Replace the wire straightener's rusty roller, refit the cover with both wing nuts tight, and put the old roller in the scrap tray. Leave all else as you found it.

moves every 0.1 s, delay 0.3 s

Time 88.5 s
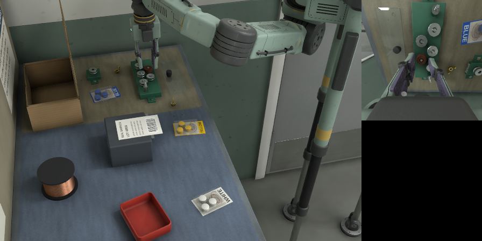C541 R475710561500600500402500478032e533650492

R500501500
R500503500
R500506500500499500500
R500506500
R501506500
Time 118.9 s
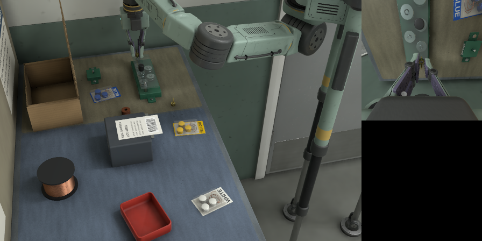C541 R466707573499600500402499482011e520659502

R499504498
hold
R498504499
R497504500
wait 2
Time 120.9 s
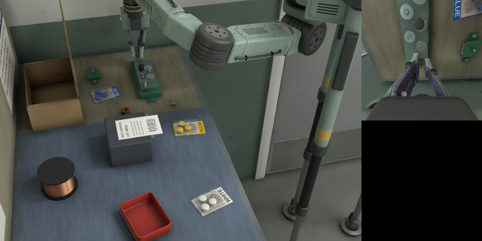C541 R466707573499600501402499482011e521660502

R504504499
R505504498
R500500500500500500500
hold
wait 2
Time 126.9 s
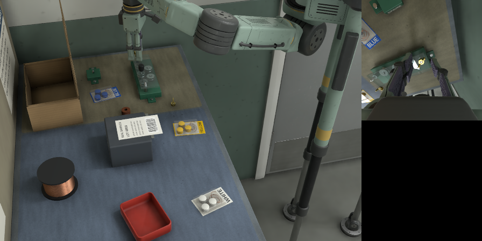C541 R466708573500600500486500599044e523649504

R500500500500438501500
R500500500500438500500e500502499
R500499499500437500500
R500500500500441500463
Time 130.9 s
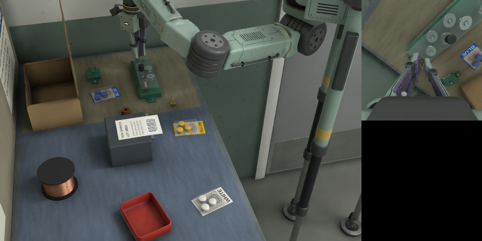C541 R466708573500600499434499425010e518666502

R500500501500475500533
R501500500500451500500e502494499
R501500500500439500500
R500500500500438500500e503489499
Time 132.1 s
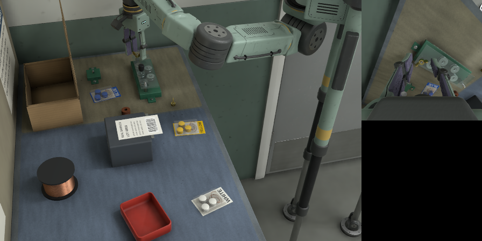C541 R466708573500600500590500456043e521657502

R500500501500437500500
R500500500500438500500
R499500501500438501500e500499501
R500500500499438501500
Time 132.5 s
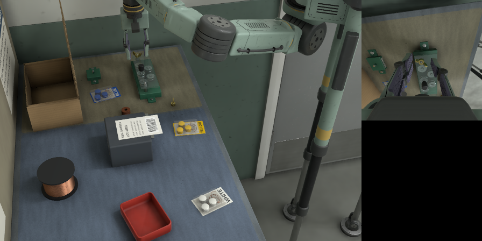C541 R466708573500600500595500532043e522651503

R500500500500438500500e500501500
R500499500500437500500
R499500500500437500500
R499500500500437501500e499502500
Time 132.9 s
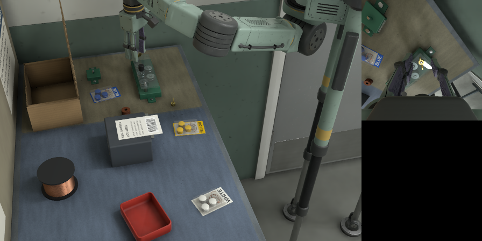C541 R466708573500600499536501593043e523650503

R500500500500438501500
R500500500500437500500e499504499
R500500500500438500500e499501500
R500501500500437500500
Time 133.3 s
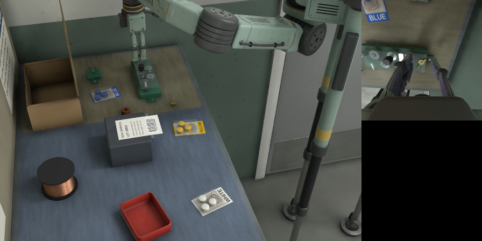C541 R466708573500600500450500587043e523650503

R500500499499439500500
R500499499499443500463e505484504
R500500500500461501500
R500500500500480501500
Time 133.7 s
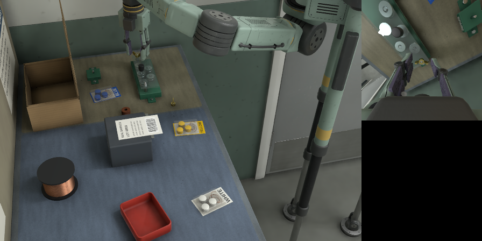C541 R466708573500600500401500516043e523649504

R500500500500494500500
hold
hold
hold
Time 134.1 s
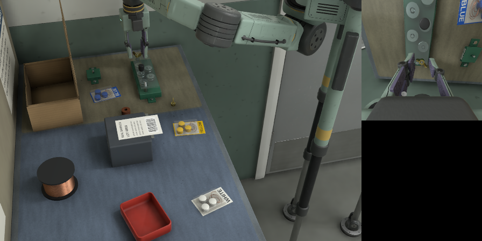C541 R466708573500600500405500469025e524645504

R500500500500525500500
R500500501500549500500e496513497
R500500501501562499496
R501500501501562499500e495516497
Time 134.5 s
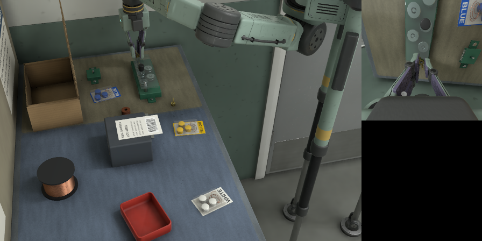C541 R466708573500600500402500480011e524647504

R501500501500562499500
R501500501500564499500e496514498
R501500500500562499500
R501500500500563499500e496514499
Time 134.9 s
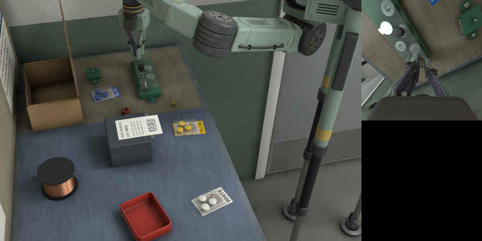C541 R466708573500600500415500553010e522653503

R501500500500562499500e497512499
R501500500500562499500
R501500500500563499500e497511500
R501500500500562499500
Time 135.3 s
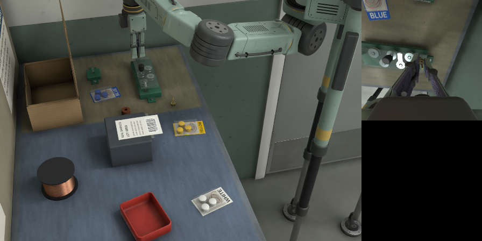C541 R466708573500600500499500600010e520659502

R501500500500563499500e497509501
R500500500500562499500
R500500500500562499500e501495500
R500500500500562499500e502492500
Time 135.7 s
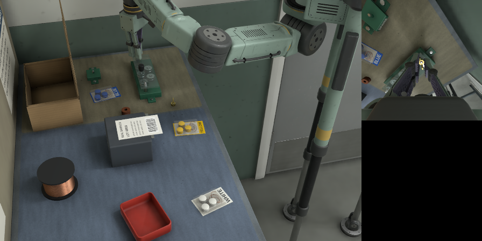C541 R466708573500600500569500572010e519664502

R500500500500562500500
R500500500501563500500e499508499
R500500500501564499500e502495499
R500500500501563499500e502494499
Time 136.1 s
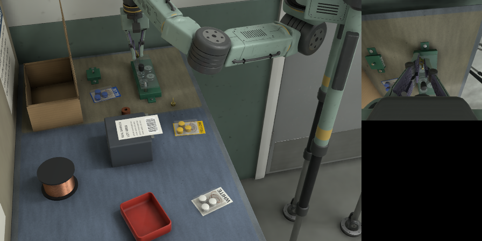C541 R466708573500600500600500493010e519664502

R500500500500562500500
R500500500500563500500e498508500
R500500500501562499500e501496500
R500500500501563499500e502492500
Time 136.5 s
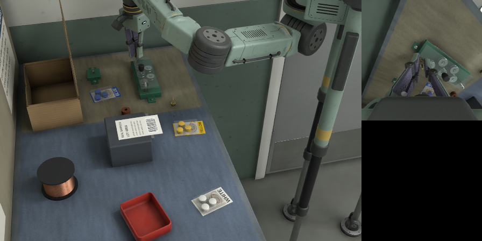C541 R466708573500600499547499412010e519664502

R500500500501562499500
R500500501500558500500e498508500
R500500501500538500500
R500500501500516500500
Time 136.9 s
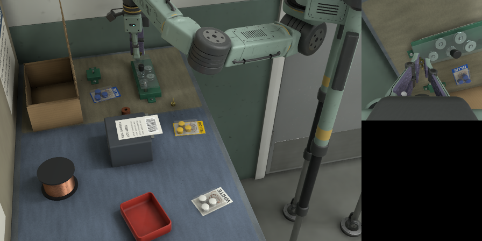C541 R466708573500600500462500408010e519663502

hold
hold
R500500500501475500533e501495500
R500500500501451500500
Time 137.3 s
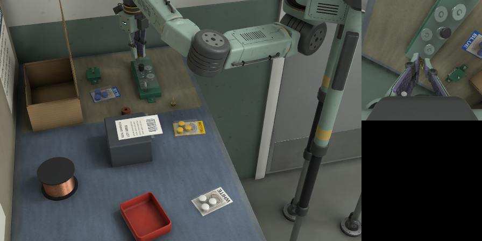C541 R466708573500600499433499426010e519665502

R501500500500439500500e503491499
R500500500500437500500e503488500
R500499500500437500500
R500500499500438500500e503487501
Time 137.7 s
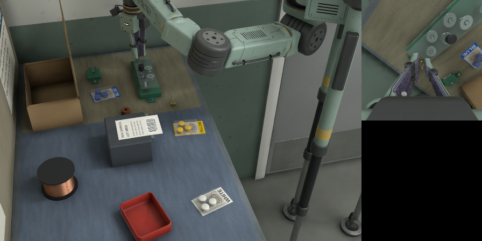C541 R466709573500600500480500402022e519663502

R500500500500439500500
R501500500499438500500e504486501
R500499500500437500500
R500500500500438501500e504485502
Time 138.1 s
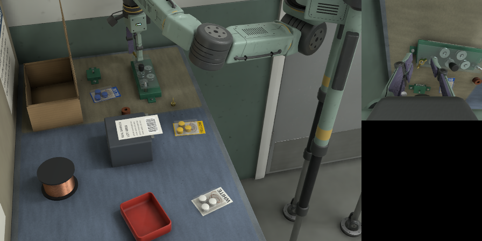C541 R466708573500600500563500423044e521658502

R500500500500439501500e505483502
R501500501499438500500
R500500500500437500500e500499501
R500500500500439500500
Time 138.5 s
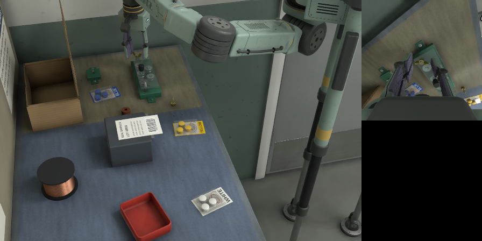C541 R466708573500600500599500489043e523652503

R500500500500437500500e499504499
R500499501500437501500
R499500501500437501500
R499500500500437500500e500501500
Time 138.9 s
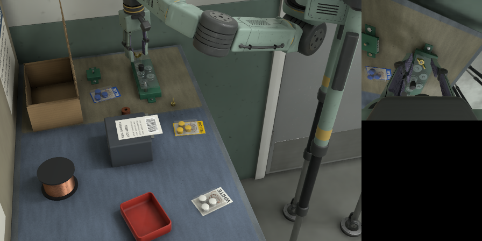C541 R466708573500600500572500569043e523651503

R500500500500439500500
R500501500500438500500e500499500
R500500499499438500500e499501500
R499500500500439500500
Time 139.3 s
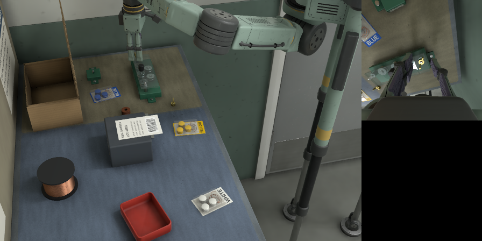C541 R466708573500600500492500600043e523651503

R499500500500437500500e499503500
R500499499499438501500
R500500499499437501500
R500500500500442500463
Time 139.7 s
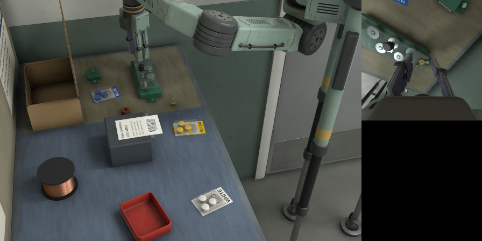C541 R466708573500600500412500548043e523650503

R500500500500459500500
R500500500500481500500
hold
R500500500500499500500
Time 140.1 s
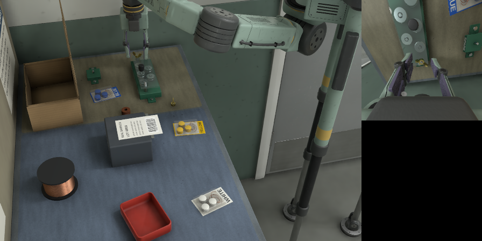C541 R466708573500600500404500473039e523648504

hold
hold
hold
hold
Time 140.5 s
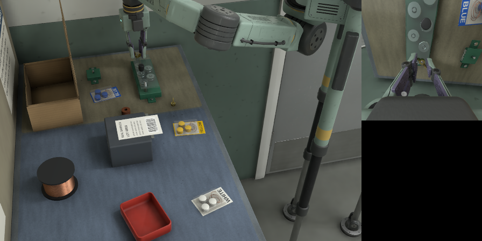C541 R466708573500600500405500468013e524647504

R500500500500525500495
R500500500501550500500e497512497
R500500501501562499500
R501500501500562499500e495515498
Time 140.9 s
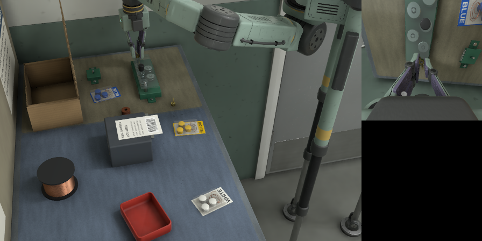C541 R466708573500600499402500479010e523648504

R501500501500562499500
R501500500500563499500e496514498
R501500500500563499500
R501500500500564499500e496513500
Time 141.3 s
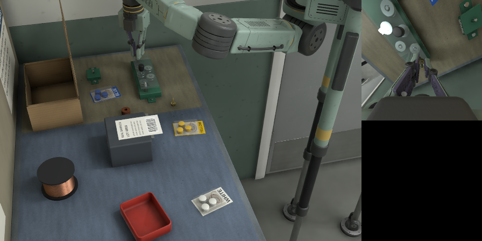C541 R466708573500600500415500553010e521655503

R501500500500563499500e497511500
R501500500500562499500
R501500500500563499500e497511500
R501500500500563499500
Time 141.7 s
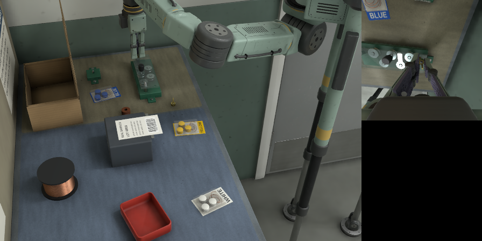C541 R466708573500600500488500599010e520660502

R500500500500563499500e497510501
R500500500500564499500e501496500
R500500500500564499500e502492500
R500500500500563500500
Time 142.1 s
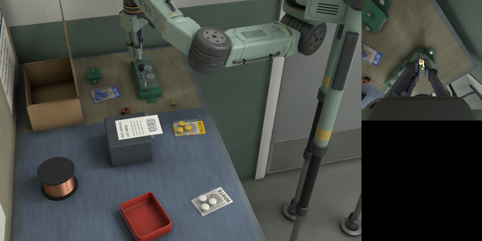C541 R466708573500600500577500564010e519665502

R500500500500561500500e499508499
R500500500500563500500e500499500
R500500500500562499500e502492500
R500500500500562499500
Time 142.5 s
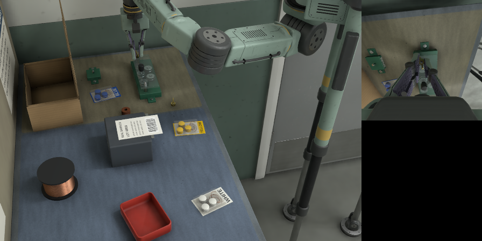C541 R466708573500600500598500480010e519665502

R500500500501562499500e499505500
R500500500501562499500e501499499
R500500500501563499500e502494499
R500500500501564500500e500500500
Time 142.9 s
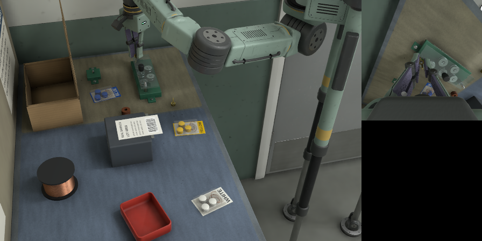C541 R466708573500600499547499412010e519664502

R500500501501563499500
R500500501500558499500e497510501
R500500501500538500500
R500500500501516500500
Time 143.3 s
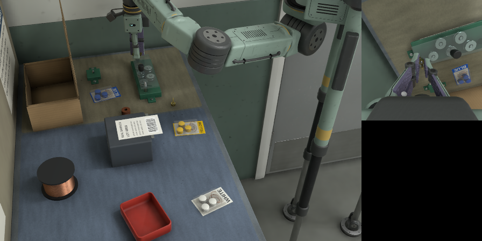C541 R466709573500600500461500408010e519664502

hold
hold
R500500500500479500534e501495500
R501500500500457500500
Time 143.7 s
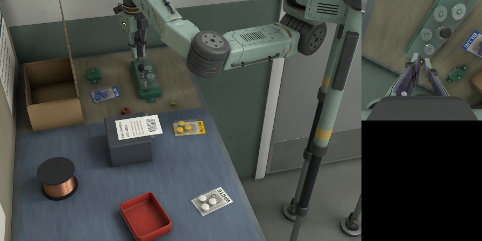C541 R466709573500600500432500426010e519666502

R501500500500445500500e503490499
R500500500500444500500
R500500500500444500500e503489500
R500500500500444500500
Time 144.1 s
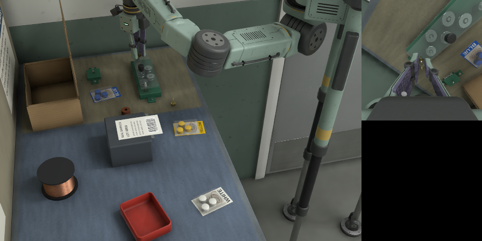C541 R466709573500600500474500403024e519664502

R500500499499445501500e503489500
R500499500500445501500
R501500501500445500500e504487500
R500501500500444500500
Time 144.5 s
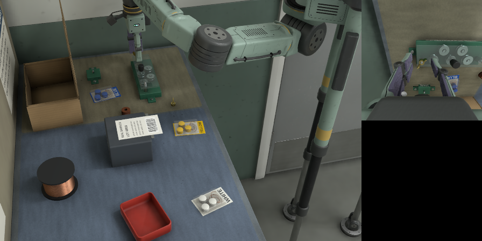C541 R466709573500600500542500409044e520660502

R500500500500444500500e503487502
R500500500500444500500
R500499500500445501500e504485502
R500500501500448500462
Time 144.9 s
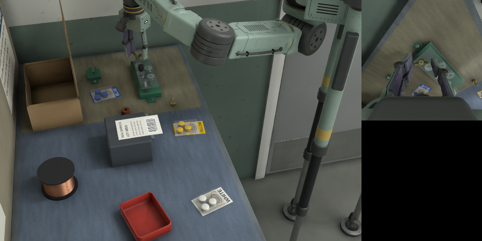C541 R466709573500600500594500465044e522655502

R500500500500464500500
R500500500500482500500
hold
hold
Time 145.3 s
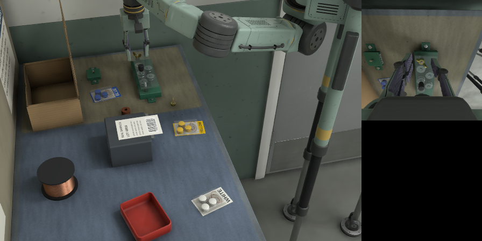C541 R466709573500600500593500538043e523650503

R500500500500500500500
R501500501
hold
hold
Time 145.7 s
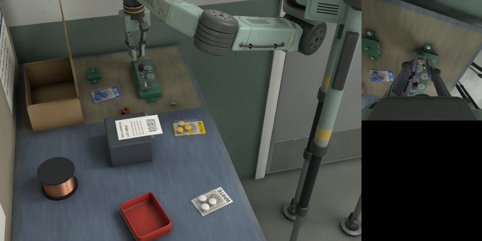C541 R466709573500600500589500546013e523650503

R500500500500512500495e500501500
R500500500500524500500
R500500500500528500500e499505499
R500500500500526500500
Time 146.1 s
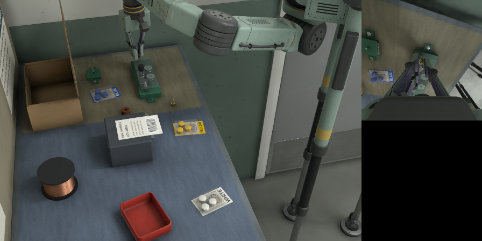C541 R466709573500600500591500541010e523650503

R500500500500524500500
R500500500500524500500
R500500500500524500500e499504499
R500500500500524500500
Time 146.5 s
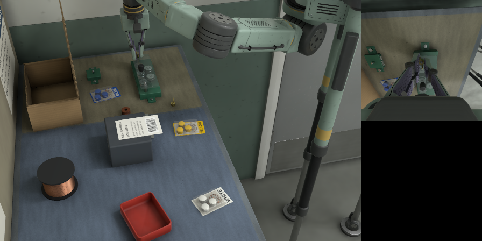C541 R466709573500600500600500505010e522653503

R500500500500524500500
R500500500500523500500
R500500500500518500500e499503500
R500500500500513500500
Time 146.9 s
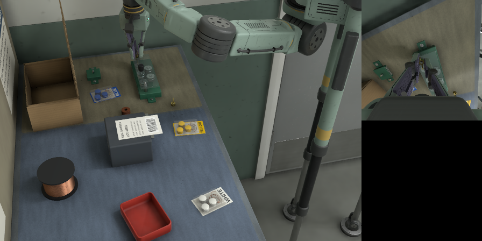C541 R466709573500600500597500476010e521655502

R500500500500510501500
R501500500500509501500
R501500500500510501500
R501500500500510500500
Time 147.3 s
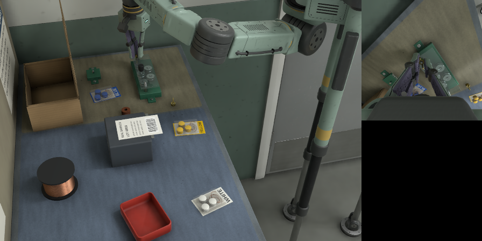C541 R466709573501600500590499456011e521656503

R501500500500510500500
R501500500501510500500
R501500500501509500500e501499499
R500500500500500500500
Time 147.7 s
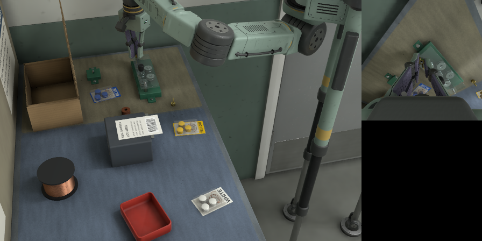C541 R466709573500600499585499447011e521657502

hold
hold
hold
hold
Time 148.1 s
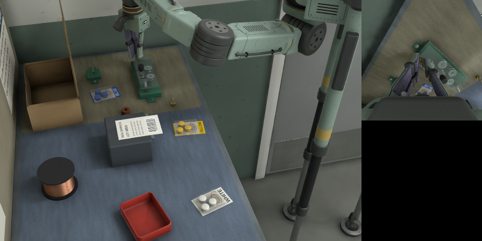C541 R466709573501600499583499444011e521657503

R500500500500501500522
hold
hold
hold
hold
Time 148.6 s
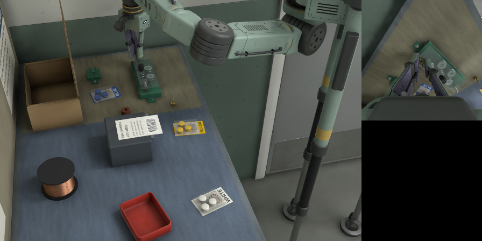C541 R466709573501600499582499443021e521657503

hold
hold
R501491499501499500500
R501476499500497500500
R504474493500484501500
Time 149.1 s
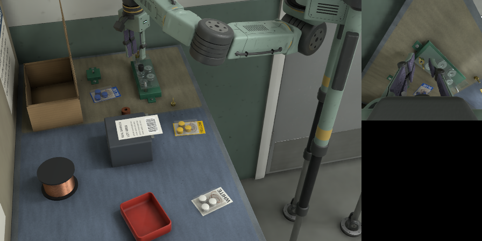C541 R466709573501600499582499443033e521657503

R509484484500465501500
R513495476500451500500e521486481
R514499475500447500500e524483481
R515500475500446500500e525483482
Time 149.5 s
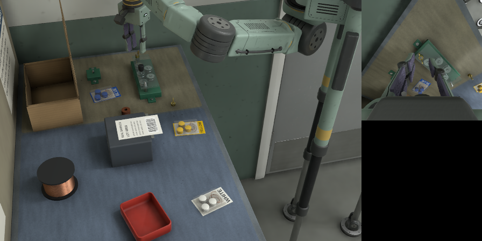C541 R468701570500600500593500464033e524653500

R515500476500446500500e521497481
R514500476500447500500e519502482
R514501476500447500500e522496483
R514500475500446500500e521500483
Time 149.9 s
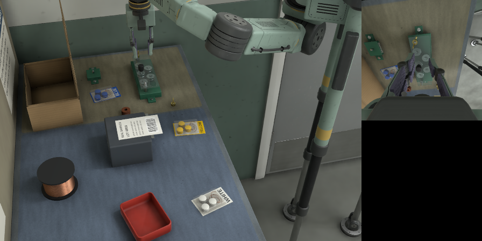C541 R474700560500600500592500539033e534648492

R514500476500446500500e521500484
R514501475500446499500e523498485
R514500476500446499500e522501485
R515500475500446500500e524501485
